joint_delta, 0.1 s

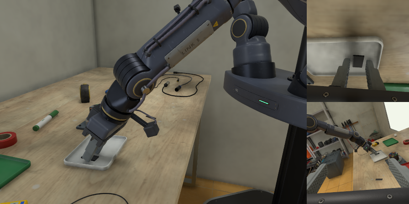R joints 77 14 15 121 56 90 47, 325 -310 281, 57 82 -7, 77 -56 -30, 110. L joints -7 69 -14 63 23 27 -57, 701 107 23, 40 -30 -87, 62 79 1, 28. Torso joints 538. Camera 712 614 319, -28 -90 -33, -95 30 1

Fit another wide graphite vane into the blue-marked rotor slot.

L504506503497500496497500
